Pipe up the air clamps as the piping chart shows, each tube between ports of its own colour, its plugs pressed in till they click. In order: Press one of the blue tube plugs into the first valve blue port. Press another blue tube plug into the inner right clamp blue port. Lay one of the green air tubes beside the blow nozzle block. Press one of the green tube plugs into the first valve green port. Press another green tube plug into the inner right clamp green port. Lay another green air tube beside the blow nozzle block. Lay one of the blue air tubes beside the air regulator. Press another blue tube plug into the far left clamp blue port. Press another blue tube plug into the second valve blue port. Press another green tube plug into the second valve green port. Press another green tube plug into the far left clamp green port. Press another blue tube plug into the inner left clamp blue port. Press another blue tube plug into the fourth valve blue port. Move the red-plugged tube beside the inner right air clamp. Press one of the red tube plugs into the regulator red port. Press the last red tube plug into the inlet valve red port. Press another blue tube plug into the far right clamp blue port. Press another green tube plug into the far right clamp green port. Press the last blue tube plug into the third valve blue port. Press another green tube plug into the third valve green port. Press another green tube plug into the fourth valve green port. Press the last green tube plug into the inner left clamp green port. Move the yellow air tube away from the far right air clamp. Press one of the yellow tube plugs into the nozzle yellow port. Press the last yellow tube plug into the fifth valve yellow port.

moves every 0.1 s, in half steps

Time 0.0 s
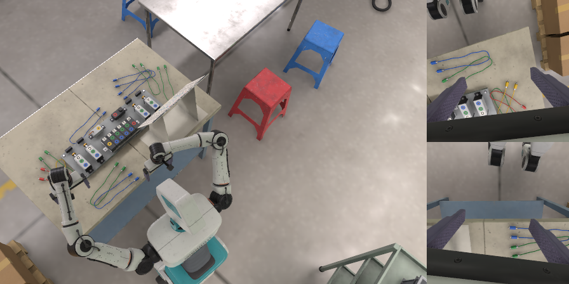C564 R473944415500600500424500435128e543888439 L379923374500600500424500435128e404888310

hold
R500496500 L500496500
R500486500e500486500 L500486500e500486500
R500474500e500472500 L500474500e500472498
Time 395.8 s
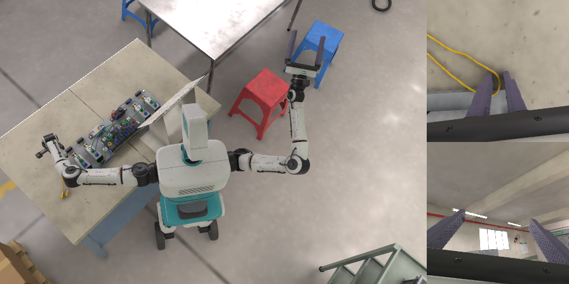C564 R629782518510438578597524506128e626850394 L331999443495600493420500560022e378906391

hold
L500500500500500500496
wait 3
L500500500500500500496
hold
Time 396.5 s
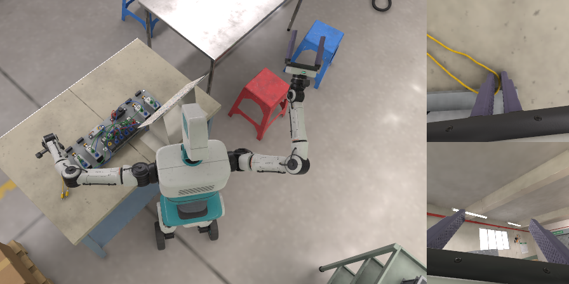C564 R629782518510438578597524506128e626850394 L331999443495600493420500560014e378906391

L500500500500500500496
hold
L500500500500500500497
hold
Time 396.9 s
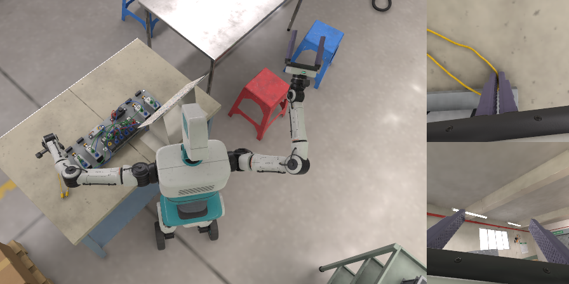C564 R629782518510438578597524506128e626850394 L331999443495600493420500560005e378906391

L500500500500500500497
hold
hold
hold
L500480498498508502500
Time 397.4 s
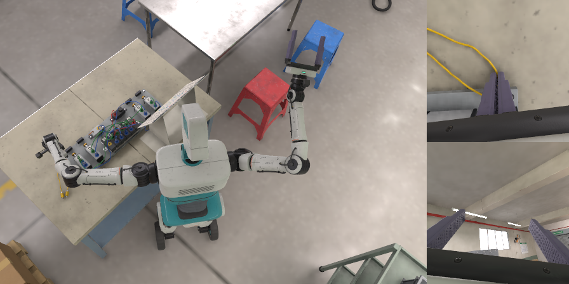C564 R629782518510438578597524506128e626850394 L331999443495600493420500560002e378906391

L497434492493526509506
L495396489488538514500
L494382485486544516500
L494382485488548518500
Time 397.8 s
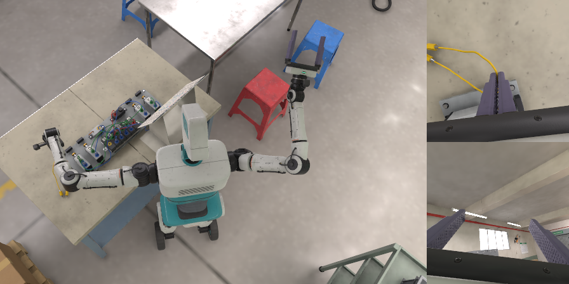C564 R629782517510438577597524506128e626850394 L330980440483598489438498578003e378902383

L492384485488550518500
Re502500500 L492386483490552519500e511496454
L492390483495556523500
L492394485497558523500
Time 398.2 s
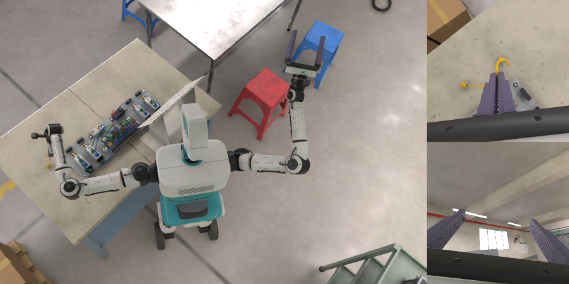C564 R629782518510438578597524506128e626850394 L329954437464593494474496596003e381901372

L492398483499560522500
L490402485503560522500
L486404488507560523500e530510436
L477408495511560523500e526520452
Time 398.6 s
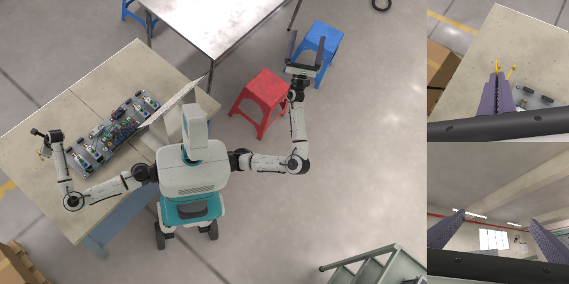C564 R629782517510438577597524506128e626850395 L326932434450585515520494598003e387902358

L465412506513556521500
L461428513510544517500
L477462509505524509500
hold
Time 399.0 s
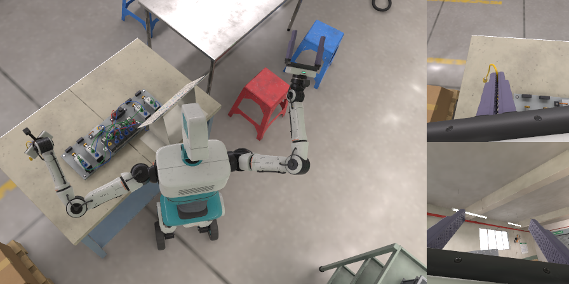C564 R629782518510438578597523506128e626850394 L320918435449578537550491586003e389904355

hold
hold
hold
hold
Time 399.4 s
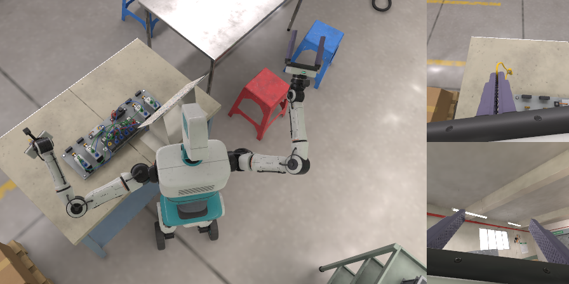C564 R629782518510438578597524506128e626850394 L320918435449577538550491586003e389904355

L500502500
hold
hold
hold
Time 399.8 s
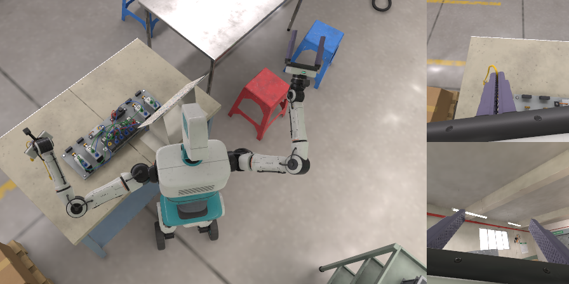C564 R629782518510438578597524506128e626850394 L320918435449577538550491586003e389904355

hold
hold
hold
hold
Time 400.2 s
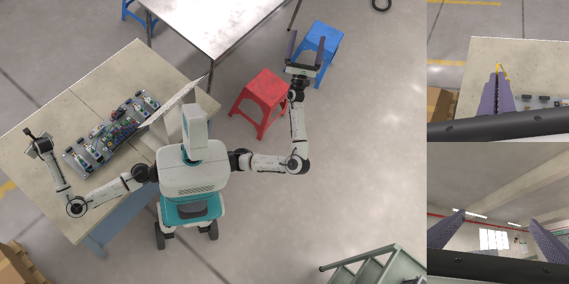C564 R629782518510438578597524506128e626850394 L320918435449577538550491586003e389904355

hold
hold
hold
hold
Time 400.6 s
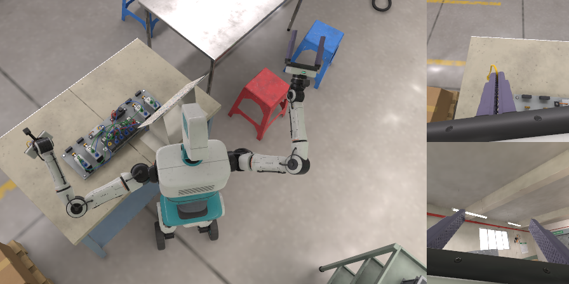C564 R629782518510438578597524506128e626850394 L320918435449577538550491586003e389904355

hold
hold
hold
hold
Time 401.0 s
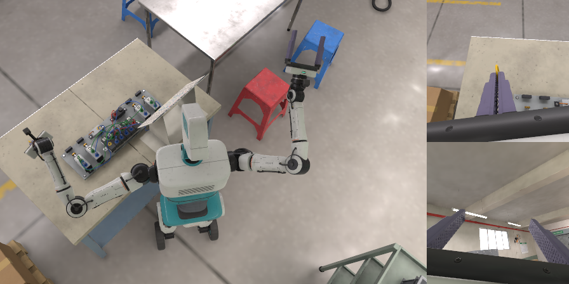C564 R629782518510438578597524506128e626850394 L320918435449577538550491586003e389904355

L460498533504488501500
L417496565508472501500
L405498576512456501500
L411498575516446502500
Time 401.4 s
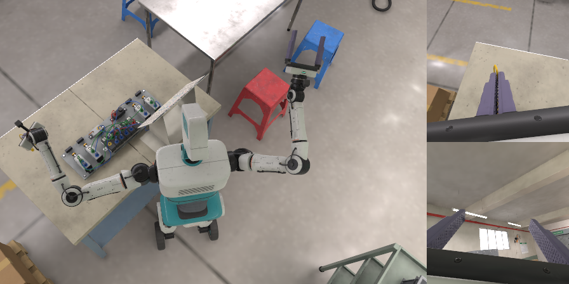C564 R629782518510438578597523506128e626850394 L306918446443576532533486593003e382901369

L416500571521440504500
L418504569521440506500
L422516570519452506500
L428530567515466506500
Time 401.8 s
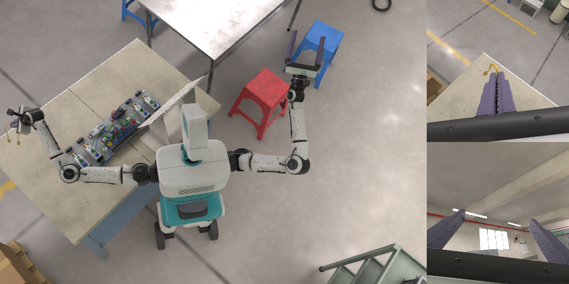C564 R629782518510438578597524506128e626850394 L289919461432572517494473596003e378899395

L439558558509488505500
L453580546502508504500
L473572524500510502500
L491552505
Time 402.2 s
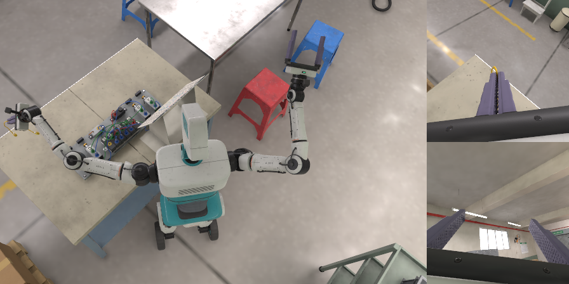C564 R629782518510438578597523506128e626850394 L279933471431570518493469595003e379901408

L500532498498502498500
L501522496
L504520498498500496500
L503522496498498496500
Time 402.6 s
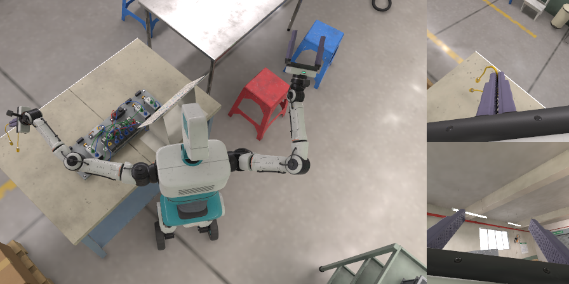C564 R629782518510438578597524506128e626850394 L279939471432571517493471595003e379903408

L503522496498498498500
L503522496498498498500
L505524493498496496500
L505526491496496497500e498498502
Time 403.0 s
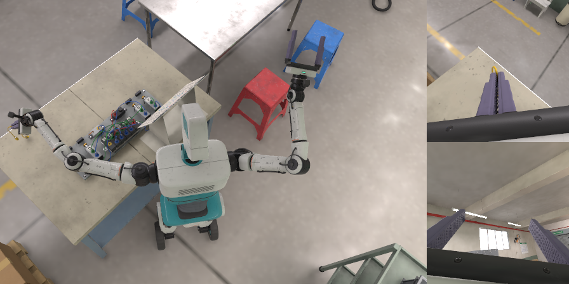C564 R629782517510438578597524506128e626850394 L280944469433573515491472596003e379904408

L505528491496496497500
L509530489497496494500
L518548480493492491500
L526566465490486487500
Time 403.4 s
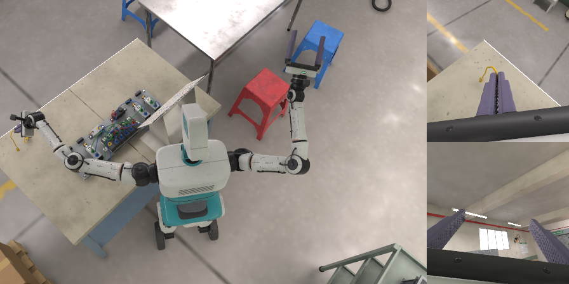C564 R629782517510438578597524506128e626850395 L282952466436576509485477596003e379905408

L540576449489478479500
L552576431489472473500
L559570422490472471500
L560568418492472469500
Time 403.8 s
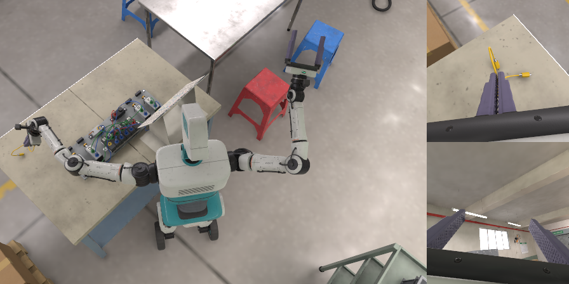C564 R629782518510438578597523506128e626850395 L292969453450586492465488593003e378907404

L562568418496472470500
L565572420503474471500
L563572420505478473500
L561570422509482473500
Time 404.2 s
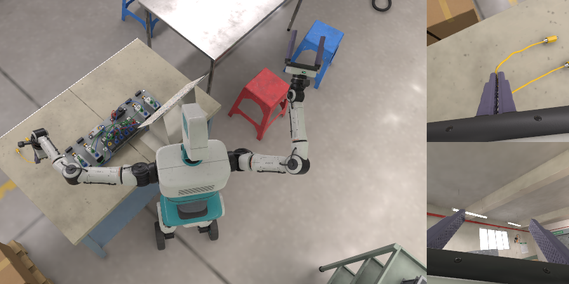C564 R629782518510438578597523506128e626850395 L306984435471594484446497584003e378907393

L556562429509486477500
L549552438510492481500
L538542451510496485500
L529532460509498489500
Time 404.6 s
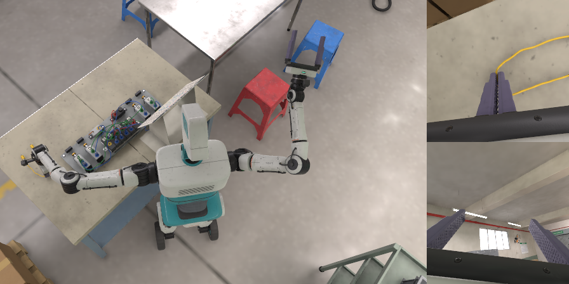C564 R629782517510438578597524506128e626850395 L317996421486598490440499580003e379902382

L517518478503498494500
hold
hold
hold
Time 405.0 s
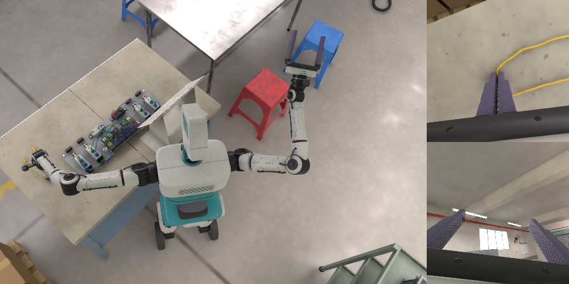C564 R629782518510438578597524506128e626850395 L319998418489599491439500579003e379901380

hold
hold
L500500500500500500519
hold
hold
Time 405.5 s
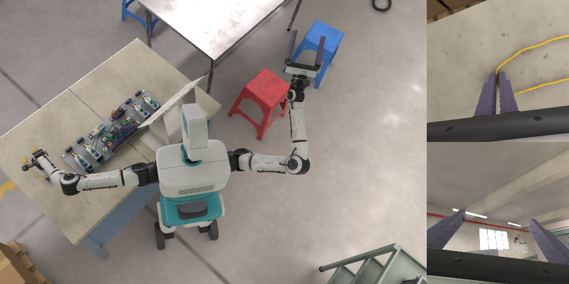C564 R629782518510438578597524506128e626850395 L319998418489599491439500579018e379901380

hold
hold
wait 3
L500484500500502502500
L502454502499502504500
